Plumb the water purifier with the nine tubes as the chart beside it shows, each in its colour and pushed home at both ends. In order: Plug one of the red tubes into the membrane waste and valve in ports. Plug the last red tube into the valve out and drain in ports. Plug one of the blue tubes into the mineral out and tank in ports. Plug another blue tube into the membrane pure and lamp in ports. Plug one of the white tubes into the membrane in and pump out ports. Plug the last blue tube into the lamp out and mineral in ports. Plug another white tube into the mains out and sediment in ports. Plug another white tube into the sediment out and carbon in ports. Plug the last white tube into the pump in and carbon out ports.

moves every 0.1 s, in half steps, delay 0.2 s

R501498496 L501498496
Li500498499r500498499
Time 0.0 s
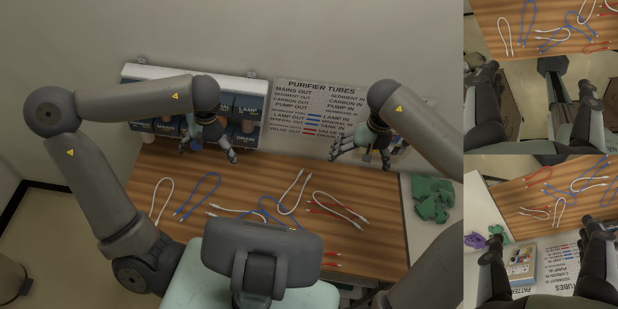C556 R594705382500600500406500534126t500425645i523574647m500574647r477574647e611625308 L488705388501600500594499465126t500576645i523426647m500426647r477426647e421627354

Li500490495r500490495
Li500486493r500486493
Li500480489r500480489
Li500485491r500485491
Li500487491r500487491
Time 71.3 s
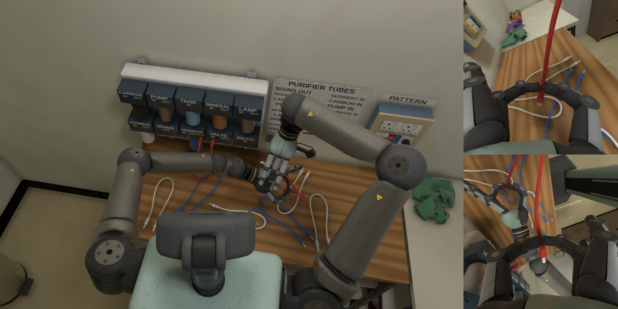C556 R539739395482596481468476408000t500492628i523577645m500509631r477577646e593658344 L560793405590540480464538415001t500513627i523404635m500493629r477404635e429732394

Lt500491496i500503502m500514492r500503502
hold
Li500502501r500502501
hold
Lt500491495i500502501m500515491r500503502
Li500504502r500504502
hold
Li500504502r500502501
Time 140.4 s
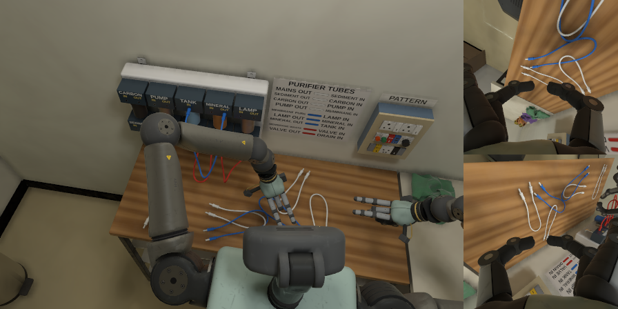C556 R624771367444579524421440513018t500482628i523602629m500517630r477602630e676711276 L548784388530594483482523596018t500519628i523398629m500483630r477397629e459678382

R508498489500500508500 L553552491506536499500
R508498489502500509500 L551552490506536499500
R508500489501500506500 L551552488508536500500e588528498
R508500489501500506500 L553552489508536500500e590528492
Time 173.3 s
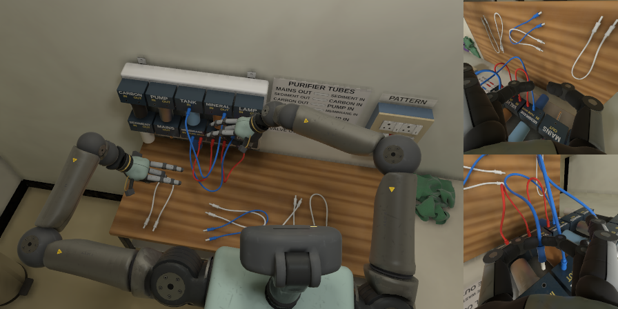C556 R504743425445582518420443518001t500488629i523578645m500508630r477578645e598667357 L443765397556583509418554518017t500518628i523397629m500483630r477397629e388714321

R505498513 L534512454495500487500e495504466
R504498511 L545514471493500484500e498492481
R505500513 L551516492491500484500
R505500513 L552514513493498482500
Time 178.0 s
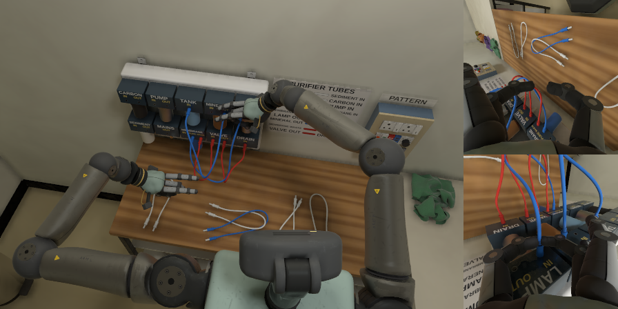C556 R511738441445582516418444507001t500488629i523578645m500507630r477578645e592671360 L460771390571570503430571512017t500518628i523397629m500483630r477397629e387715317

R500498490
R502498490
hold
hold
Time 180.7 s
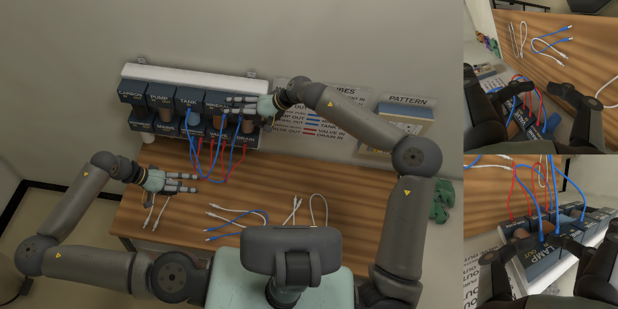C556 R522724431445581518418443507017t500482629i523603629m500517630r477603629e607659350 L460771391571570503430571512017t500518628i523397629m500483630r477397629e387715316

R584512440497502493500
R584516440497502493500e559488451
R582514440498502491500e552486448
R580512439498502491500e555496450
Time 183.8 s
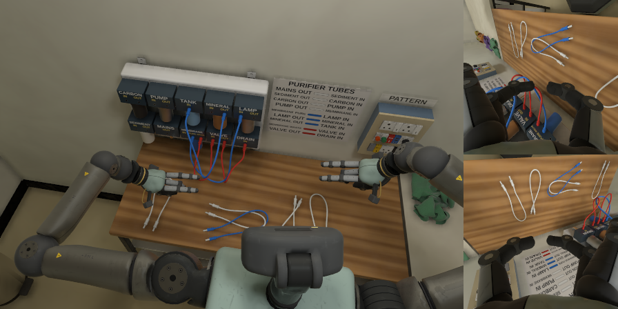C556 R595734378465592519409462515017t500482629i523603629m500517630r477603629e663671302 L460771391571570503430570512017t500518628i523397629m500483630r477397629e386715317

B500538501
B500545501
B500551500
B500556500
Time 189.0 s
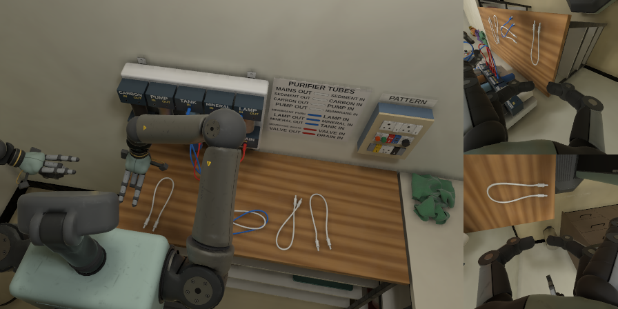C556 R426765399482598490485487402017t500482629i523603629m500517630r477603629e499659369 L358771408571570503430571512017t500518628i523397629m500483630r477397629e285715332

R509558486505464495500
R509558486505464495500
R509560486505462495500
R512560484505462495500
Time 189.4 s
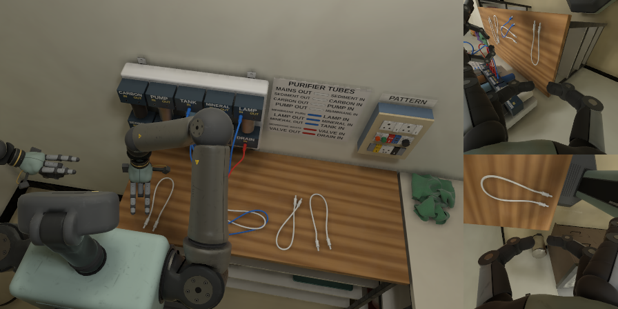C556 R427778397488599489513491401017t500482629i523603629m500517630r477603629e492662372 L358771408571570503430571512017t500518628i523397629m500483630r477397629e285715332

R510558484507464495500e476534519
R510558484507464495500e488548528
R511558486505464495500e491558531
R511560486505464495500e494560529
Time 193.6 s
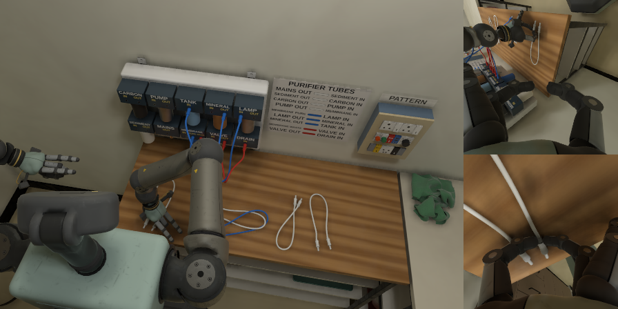C556 R434832391504600496576495435004t500487629i523603629m500510630r477602629e487712388 L358771408571570503430571512017t500518628i523397629m500483630r477397629e285715332

Rt500521484i500494505m500475481r500494505
Rt500518487i500494505m500477483r500494505
Rt500517488i500493505r500493505
Rt500517488i500496503m500476482
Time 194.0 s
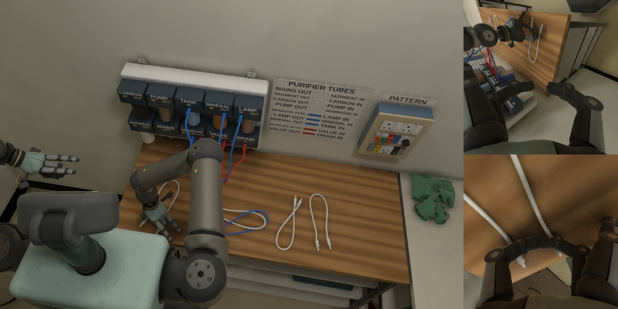C556 R434832391504600496576495435000t500492627i523595635m500503626r477596635e487712388 L358771408571570503430571512017t500518628i523397629m500483630r477397629e285715332

Rm500475480
Rt500518487i500499501m500475480r500498501
Rt500513490i500501499m500480485r500501499
Rt500502496i500505496m500495495r500508494
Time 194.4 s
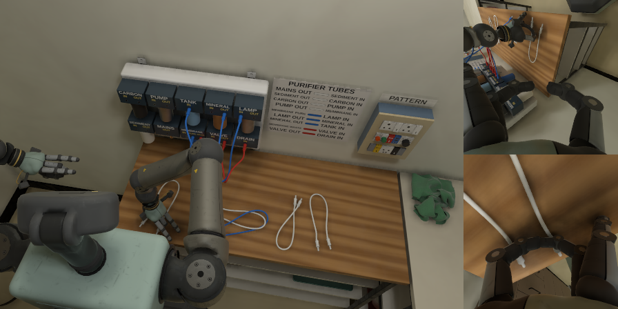C556 R434832391504600496576495435000t500492627i523590639m500504627r477589640e487712388 L358771408571570503430571512017t500518628i523397629m500483630r477397629e285715332

Rt500490500i500512490m500511502r500513490
Rt500487502i500512490m500516504
Rr500508494
Rt500494501
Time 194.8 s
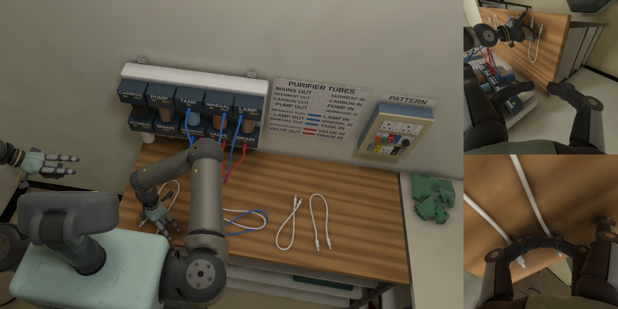C556 R434832391504600496576495435000t500490627i523594636m500505626r477595635e487712388 L358771408571570503430571512017t500518628i523397629m500483630r477397629e285715332

Rm500506502
Rm500504502
hold
Rt500500501m500502503r500502498
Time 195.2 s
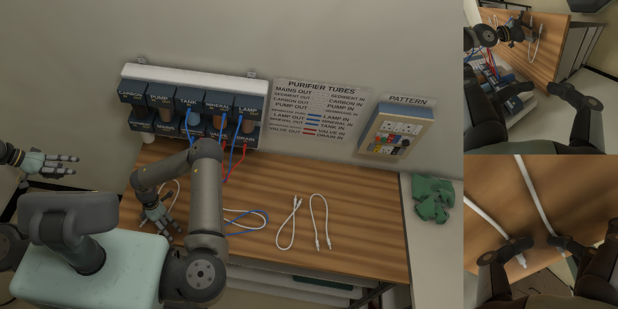C556 R434832391504600496576495435019t500480629i523602629m500517629r477602630e487712388 L358771408571570503430571512017t500518628i523397629m500483630r477397629e285715332

hold
Rt500501500
R503486496t500502500m500501502
R503468496
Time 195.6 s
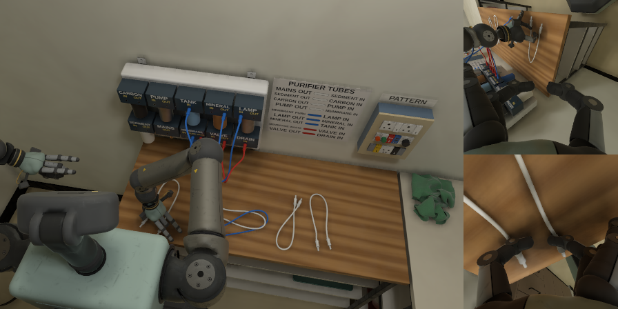C556 R434832391504600496576495435020t500480629i523602629m500518630r477601631e487712388 L358771408571570503430571512017t500518628i523397629m500483630r477397629e285715332

R500452498t500501500m500499500
R500446498m500498499
R500450498
R502462498m500499499
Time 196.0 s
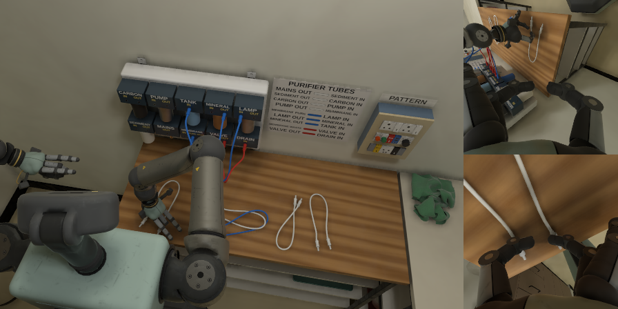C556 R434826391504600497576495435019t500481629i523602629m500519632r477601631e488707388 L358771408571570503430571512017t500518628i523397629m500483630r477397629e285715332

R502478498
R500490498
hold
hold
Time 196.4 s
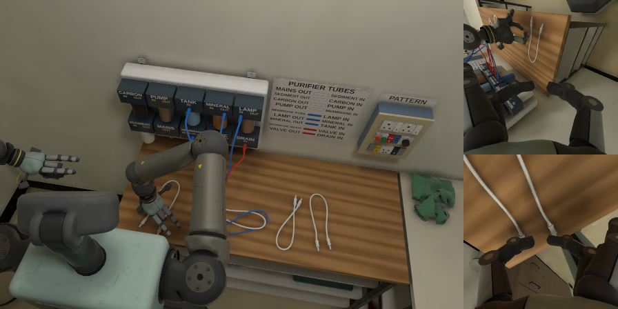C556 R434818391504600497576495435018t500481629i523602629m500517631r477601631e490702387 L358771408571570503430571512017t500518628i523397629m500483630r477397629e285715332

R495496505496496501500
R487492512489490504500
R480488516484484507500
R476486519482482507500
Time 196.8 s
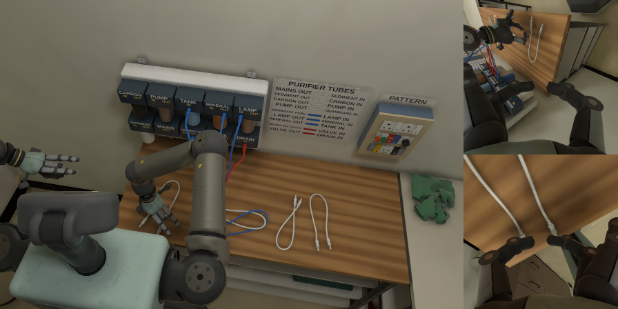C556 R433817391504600495577494436018t500481629i523602629m500517631r477601631e490702387 L358771408571570503430571512017t500518628i523397629m500483630r477397629e285715332

R475486521482482507500
R477486522482482507500
R482488517486486507500
R488490510491490506500
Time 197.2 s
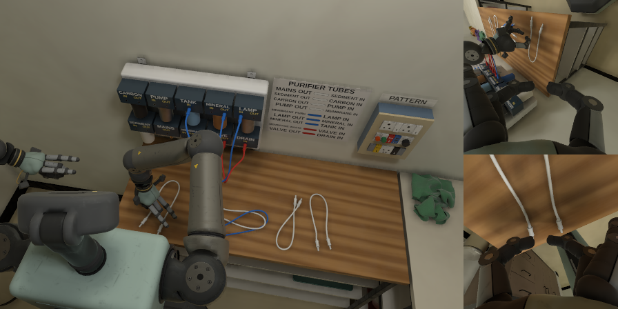C556 R428815396500598482585490448018t500481629i523602629m500517631r477601631e486702387 L358771408571570503430571512017t500518628i523397629m500483630r477397629e285715332

R495494503495494503500
R500498500
hold
hold
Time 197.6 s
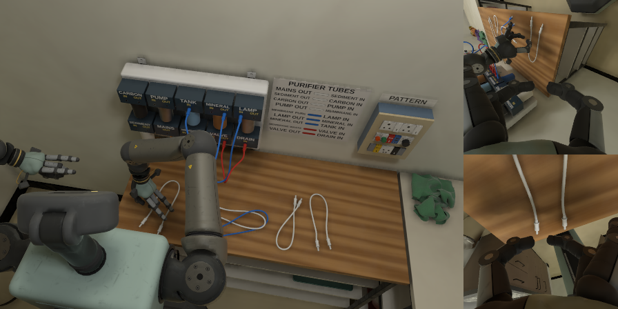C556 R424813398498597474589490456018t500481629i523602629m500517631r477601631e482702387 L358771408571570503430571512017t500518628i523397629m500483630r477397629e285715332

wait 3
R503498496
hold
hold
R500512492500502500500
R497526487500506500500
R493540482498508500500
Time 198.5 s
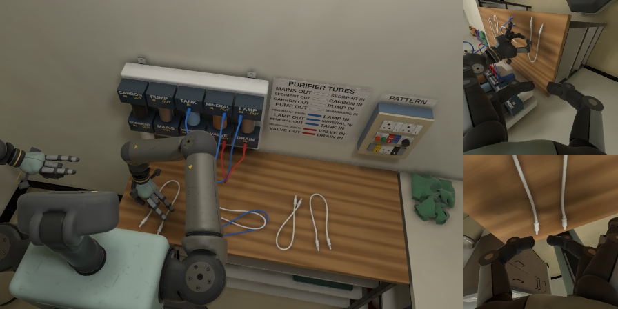C556 R424813398498597474589490456018t500481629i523602629m500517631r477601631e482702387 L358771408571570503430571512017t500518628i523397629m500483630r477397629e285715332

R492546480500508500500
R493538482500506500500
R497524487500506500500
R497510493
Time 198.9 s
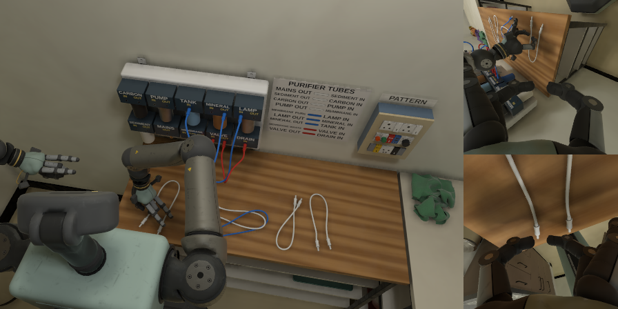C556 R423821395497596474587489451018t500481629i523602629m500517631r477601631e481709388 L358771408571570503430571512017t500518628i523397629m500483630r477397629e285715332

R501504496
hold
hold
hold
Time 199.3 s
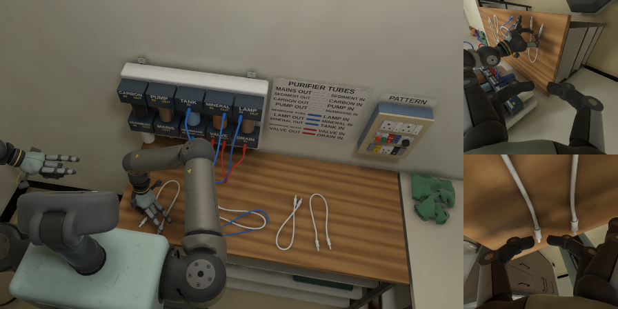C556 R422825394497596473585489449018t500481629i523602629m500517631r477601631e481712388 L358771408571570503430571512017t500518628i523397629m500483630r477397629e285715332

R499512496502500502500
R497526495
R500530498
R500526498e494534499
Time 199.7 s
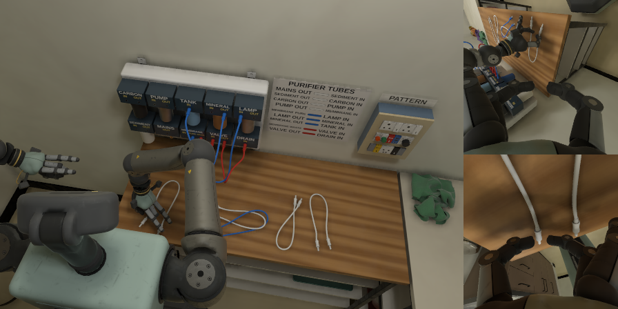C556 R422827394496596474585490449018t500481629i523602629m500517631r477601631e481712388 L358771408571570503430571512017t500518628i523397629m500483630r477397629e285715332

R500522498e498532498
R503516496
R503508496
hold
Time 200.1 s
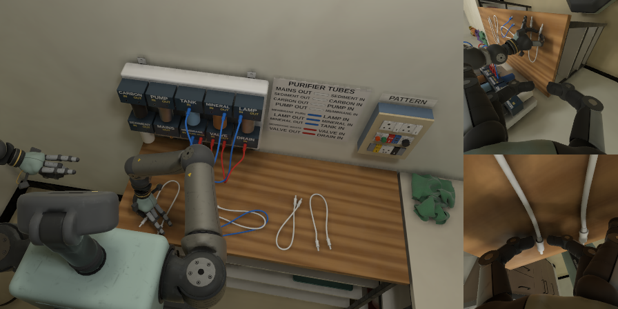C556 R422833394496596474585490449018t500481629i523602629m500517631r477601631e480719387 L358771408571570503430571512017t500518628i523397629m500483630r477397629e285715332

hold
Rt500500501m500498500r500502498
R503500496t500504501m500495500
Rm500495500
Rm500495500r500502498
Rt500503501m500495500
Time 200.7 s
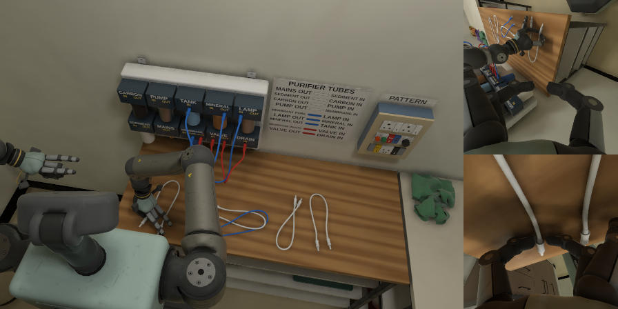C556 R421833394496597474585490449015t500483628i523602629m500515631r477601631e480719387 L358771408571570503430571512017t500518628i523397629m500483630r477397629e285715332

Rt500503501m500495500
Rt500499500m500499499
Rt500506496i500498502m500488492r500501499
Rt500513490i500496504m500477482r500498502
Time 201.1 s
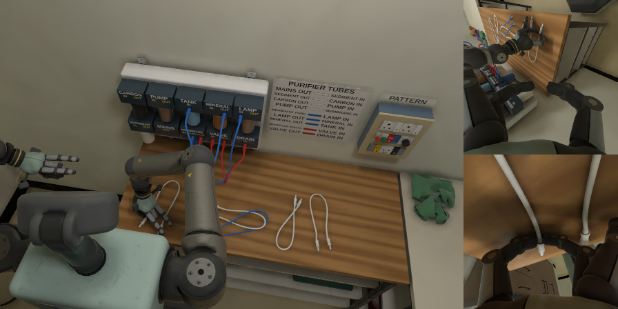C556 R421833394496597474585490449006t500486629i523602629m500510632r477600631e480719387 L358771408571570503430571512017t500518628i523397629m500483630r477397629e285715332

Rt500519486i500494505m500472475r500495504
Rt500518488i500494505m500473478r500493505
Rt500514492i500494505m500478485r500492506
Rt500511494i500493505m500483490r500493505
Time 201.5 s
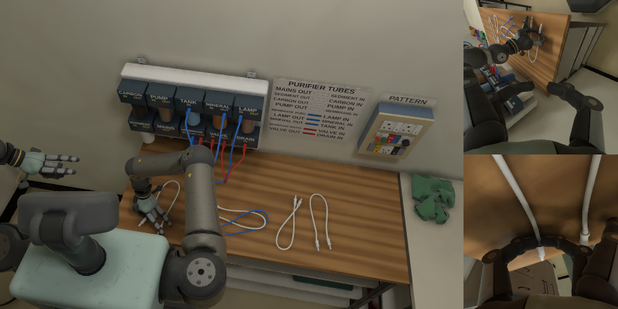C556 R422833394496596474585490449001t500488627i523599632m500506628r477597634e480719387 L358771408571570503430571512017t500518628i523397629m500483630r477397629e285715332

Rt500509496i500493505m500486493r500493504
Rt500510495i500493504m500484491r500496503
Rt500513492i500493504m500481487r500497502
Rt500515490i500493504m500478484r500497502
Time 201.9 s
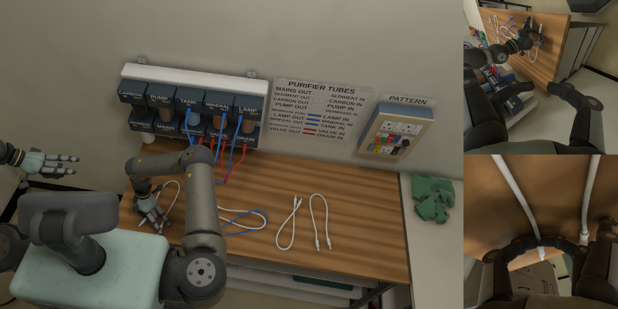C556 R422833394496597474585490449001t500488628i523593637m500506629r477588640e480719387 L358771408571570503430571512017t500518628i523397629m500483630r477397629e285715332

Rt500517488i500493504m500476481r500499500
Rt500519487m500473478r500501499
Rt500520485i500493504m500471475r500500499
Rr500497501
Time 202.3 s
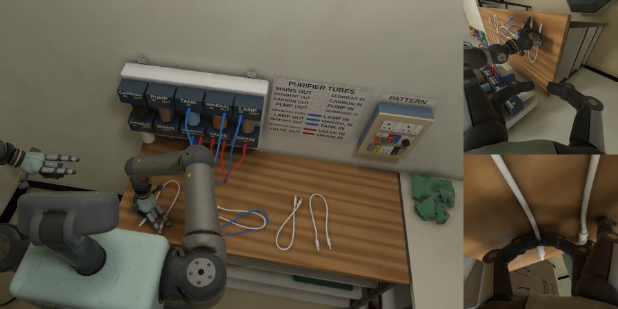C556 R422833394497596474585489449001t500488629i523591638m500506629r477585642e480719387 L358771408571570503430571512017t500518628i523397629m500483630r477397629e285715332

Rt500520485r500496502
Ri500493504r500494503
hold
hold
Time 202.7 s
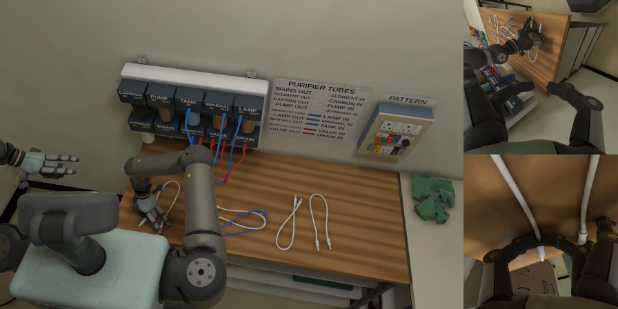C556 R422833394497596474585489449000t500489628i523590638m500506629r477583642e480719387 L358771408571570503430571512017t500518628i523397629m500483630r477397629e285715332

hold
hold
R500474498 L506500499494498499500
R500444500 L513502499488494498500t500504500m500496500
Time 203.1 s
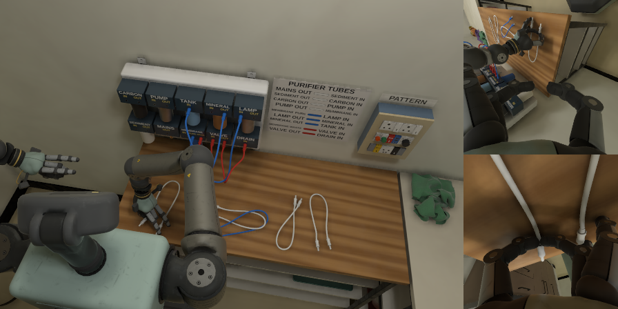C556 R422833394497596474585489449000t500489628i523589639m500506630r477581644e480719387 L358771408571570503430571512017t500518628i523397629m500483630r477397629e285715332

R503418505500510502500t500518487i500493504m500472477r500498501 L516504499484492497500t500505500m500495500
R504402509498522500500t500515490i500493503m500475481r500496502 L520504500482492498500
R505394513498530498500t500512493i500493503m500480486r500495502 L522504501480490498500
R505394515496534497500t500512492i500494503m500479485r500497501 L522504501478490495500
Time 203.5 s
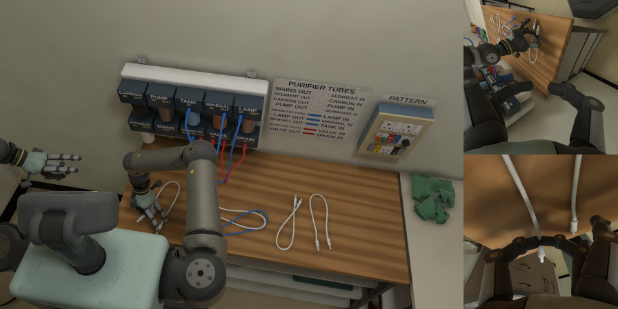C556 R422823394495596474584490447000t500490628i523583643m500506630r477579645e484712388 L360772408573569500431572503022t500521628i523397629m500480630r477397629e286715335

R505396517496536499500t500515490i500498501m500477482r500500499 L520506500478490495500
R505398515496536499500t500517488m500474479r500502499 L518506500480490498500
R507396516496536497500t500518487i500501499m500472476 L520504500480490496500
R507396516496536497500t500520485m500470473 L520506500478490495500
